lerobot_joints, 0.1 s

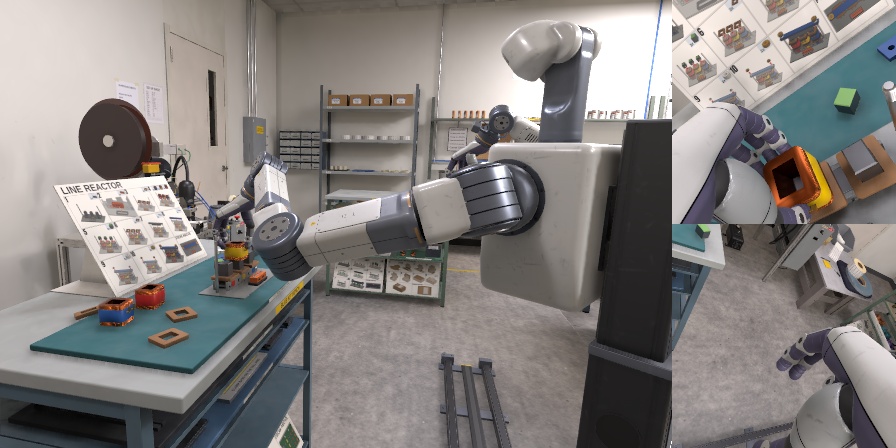R joints 100 81 -68 118 84 -88 37, 469 -368 1125, 0 -1 -100, 100 0 0, 66, tips 15 6 125, 24 87 126, 6 87 126, -9 40 66, -21 39 60. L joints 67 31 -45 76 29 -95 59, 711 297 975, 2 -4 -100, -80 -60 1, 45, tips 15 -16 124, 21 -75 126, 4 -76 125, -12 -69 122, -28 -71 109. Torso joints 650. Base. Camera -257 814 1223, 73 -66 -18, -66 -75 2
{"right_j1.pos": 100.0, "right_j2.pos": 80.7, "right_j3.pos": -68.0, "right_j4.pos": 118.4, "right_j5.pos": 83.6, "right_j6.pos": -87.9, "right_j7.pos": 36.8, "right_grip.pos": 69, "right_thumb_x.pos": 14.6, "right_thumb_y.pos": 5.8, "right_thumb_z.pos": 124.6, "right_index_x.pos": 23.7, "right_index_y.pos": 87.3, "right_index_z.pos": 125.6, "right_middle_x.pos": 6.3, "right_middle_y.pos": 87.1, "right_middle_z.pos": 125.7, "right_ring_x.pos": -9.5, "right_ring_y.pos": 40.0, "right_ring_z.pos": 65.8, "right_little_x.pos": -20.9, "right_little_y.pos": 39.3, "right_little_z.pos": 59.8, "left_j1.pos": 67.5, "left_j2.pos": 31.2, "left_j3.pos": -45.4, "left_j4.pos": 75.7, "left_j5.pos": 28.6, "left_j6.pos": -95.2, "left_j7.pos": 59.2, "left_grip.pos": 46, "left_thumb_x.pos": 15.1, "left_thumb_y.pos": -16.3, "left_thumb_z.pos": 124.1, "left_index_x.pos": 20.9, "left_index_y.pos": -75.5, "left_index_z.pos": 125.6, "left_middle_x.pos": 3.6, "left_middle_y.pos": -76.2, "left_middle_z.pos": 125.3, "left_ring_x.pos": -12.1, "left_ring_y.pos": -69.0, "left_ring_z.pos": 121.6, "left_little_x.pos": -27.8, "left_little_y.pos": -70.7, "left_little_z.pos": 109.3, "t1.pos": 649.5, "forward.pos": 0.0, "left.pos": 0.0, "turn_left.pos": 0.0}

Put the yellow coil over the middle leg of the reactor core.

{"right_j1.pos": 100.0, "right_j2.pos": 80.8, "right_j3.pos": -68.0, "right_j4.pos": 118.5, "right_j5.pos": 83.6, "right_j6.pos": -87.9, "right_j7.pos": 36.8, "right_grip.pos": 69, "right_thumb_x.pos": 14.7, "right_thumb_y.pos": 5.5, "right_thumb_z.pos": 124.6, "right_index_x.pos": 23.6, "right_index_y.pos": 87.8, "right_index_z.pos": 125.6, "right_middle_x.pos": 6.3, "right_middle_y.pos": 87.1, "right_middle_z.pos": 125.8, "right_ring_x.pos": -9.5, "right_ring_y.pos": 40.0, "right_ring_z.pos": 65.3, "right_little_x.pos": -21.5, "right_little_y.pos": 39.4, "right_little_z.pos": 59.0, "left_j1.pos": 66.9, "left_j2.pos": 31.3, "left_j3.pos": -45.5, "left_j4.pos": 75.7, "left_j5.pos": 28.4, "left_j6.pos": -94.7, "left_j7.pos": 59.4, "left_grip.pos": 31, "left_thumb_x.pos": 16.2, "left_thumb_y.pos": -37.4, "left_thumb_z.pos": 120.0, "left_index_x.pos": 21.0, "left_index_y.pos": -62.7, "left_index_z.pos": 123.1, "left_middle_x.pos": 3.8, "left_middle_y.pos": -68.3, "left_middle_z.pos": 123.4, "left_ring_x.pos": -12.3, "left_ring_y.pos": -68.3, "left_ring_z.pos": 121.6, "left_little_x.pos": -27.8, "left_little_y.pos": -70.6, "left_little_z.pos": 109.3, "t1.pos": 649.6, "forward.pos": 0.0, "left.pos": 0.0, "turn_left.pos": 0.0}
